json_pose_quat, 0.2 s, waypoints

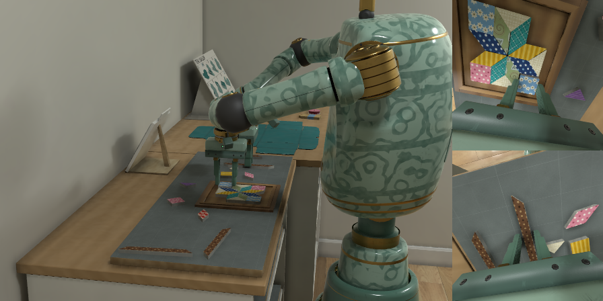R 377 -288 41, -1 0 -100, 2 100 0, 26. L 417 -63 47, 0 0 -100, 100 -3 0, 36. Base. Camera 179 1568 594, 14 -95 -27, -99 -15 1
{"right": {"position": [0.377, -0.288, 0.041], "rotation": [0.006, -0.009, -1.000, 0.000], "gripper": 0.026}, "left": {"position": [0.417, -0.063, 0.047], "rotation": [0.000, -0.718, -0.697, -0.001], "gripper": 0.036}, "base": [0.000, 0.000, 0.000]}

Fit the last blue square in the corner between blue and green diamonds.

{"right": {"position": [0.377, -0.287, 0.040], "rotation": [0.002, -0.014, -1.000, 0.002]}, "left": {"position": [0.415, -0.061, 0.046], "rotation": [0.000, -0.715, -0.699, -0.005], "gripper": 0.032}}
